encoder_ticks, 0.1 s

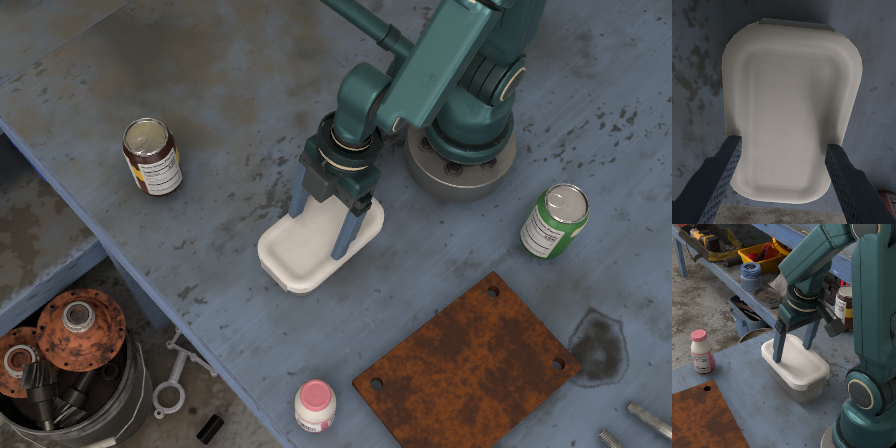R joints 16 1 135 -3 29 8, 220 -110 1200, 25 -9 -96, 37 93 0, 65. Camera 572 45 2037, -40 -15 -91, -42 91 3
2230,2065,3581,2019,2374,2136,65

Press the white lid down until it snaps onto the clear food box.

2229,2086,3603,2015,2333,2140,65
